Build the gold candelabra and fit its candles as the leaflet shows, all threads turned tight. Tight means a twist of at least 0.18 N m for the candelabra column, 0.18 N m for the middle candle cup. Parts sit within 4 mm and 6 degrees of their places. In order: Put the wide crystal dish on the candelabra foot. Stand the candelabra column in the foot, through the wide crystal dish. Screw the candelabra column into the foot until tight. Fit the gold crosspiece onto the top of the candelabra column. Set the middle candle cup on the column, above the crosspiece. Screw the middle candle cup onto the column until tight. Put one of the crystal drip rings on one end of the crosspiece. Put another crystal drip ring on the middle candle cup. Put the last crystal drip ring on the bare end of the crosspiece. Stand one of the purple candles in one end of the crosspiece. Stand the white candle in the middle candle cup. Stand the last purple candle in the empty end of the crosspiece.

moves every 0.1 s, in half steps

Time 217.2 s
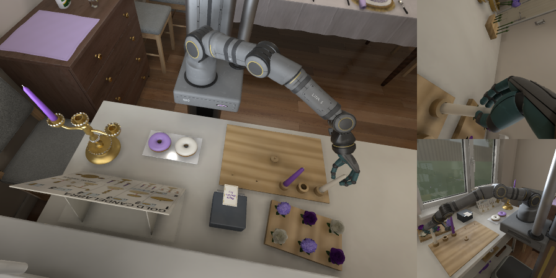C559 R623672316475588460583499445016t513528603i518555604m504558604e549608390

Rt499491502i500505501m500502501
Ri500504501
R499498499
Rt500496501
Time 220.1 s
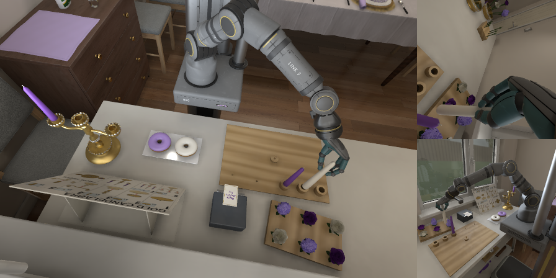C559 R593642313479588458589499454007t513530604i518547604m503552605e525578392

R375468484503492500500
R373472483503494500500
R373474483501496499500
R373476483503496500500
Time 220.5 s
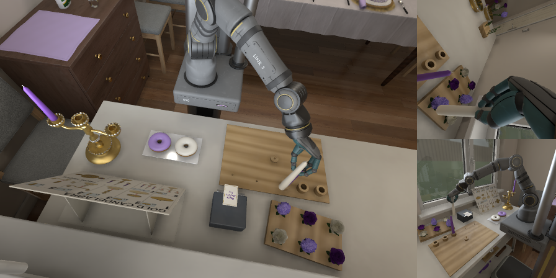C559 R570637310481589458590499457007t513530604i518547604m504552605e508570396

R371478483
R371480483
R371482483e420496518
R372482484e423500518
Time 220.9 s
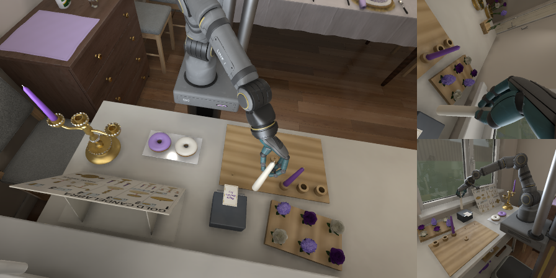C559 R546634307481589458591500458007t513530604i518547604m504552605e494568399

R369482485
R369482487503504500500
R369482487503506500500
R369482490503508500500
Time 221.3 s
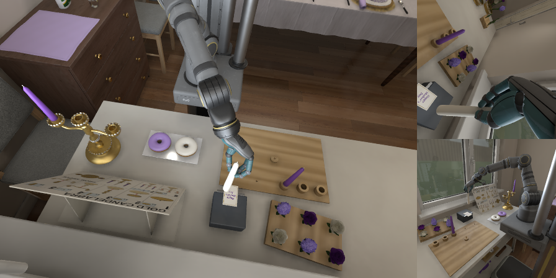C559 R522630305481590460590500456007t513530604i518547604m504552605e481569404

R371482494500508500500
R371480497500510500500
R374480500500512500500
R374478503503514500500t499509497m500493497
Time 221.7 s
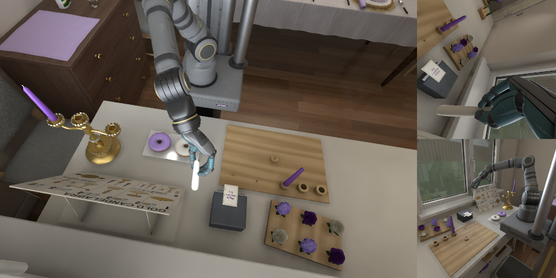C559 R498627305478590461587499450007t513530604i518547604m504552605e472570409

R376476507503514500500
R376474513503516500500
R377474517500518500500
R378472523500518500500
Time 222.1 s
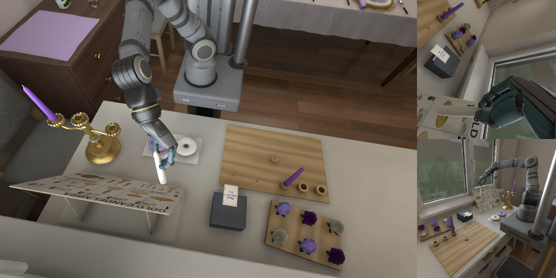C559 R474622308475590465581500442007t513530604i518547604m503552605e467571414

R381470528500518500500
R384466536503520500500
R387466542503522500500
R390464548503524500500
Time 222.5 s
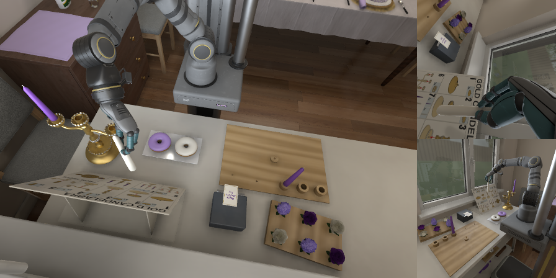C559 R452616315471591469573500431007t513530604i518547604m503552605e464571420

R391464552500524500500
R394464557500524500500
R397466563500526500500
R400468568503526500500
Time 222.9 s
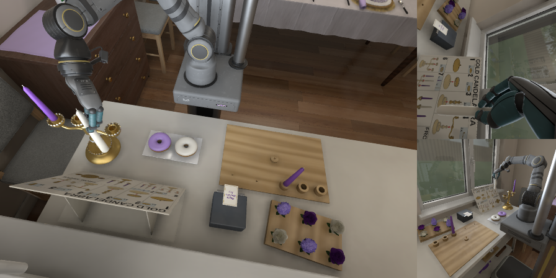C559 R432609326467591474561500420007t513530604i518547604m503552605e464570427

R403468574503528500500
R405472578501528499500
R409478582500528500500
R412488585500526500500
